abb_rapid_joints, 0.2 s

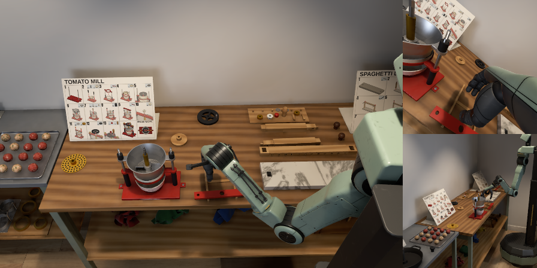R joints -67 15 119 -32 -108 40, 362 424 936, 0 1 -100, 99 17 0, 50, tips 20 21 149, 31 91 150, 8 91 150, -14 49 80. Torso joints 623. Base. Camera -423 375 1948, 70 7 -72, 8 -100 -2
MoveAbsJ [-66.6,15.3,119.0,-31.7,-108.4,39.9], vmax, fine, tool0;
g_MoveTo 50.2;
Set_thumb [19.6,21.5,148.6];
Set_index [30.5,90.6,149.6];
Set_middle [8.3,90.9,149.8];
Set_ring [-13.5,48.6,79.5];
Set_torso [622.9];
Set_base [0.0,0.0,0.0];

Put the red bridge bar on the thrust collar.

MoveAbsJ [-66.6,8.4,121.4,-31.5,-105.3,42.6], vmax, fine, tool0;
g_MoveTo 50.4;
Set_thumb [19.9,21.2,148.6];
Set_ring [-13.6,48.7,78.9];
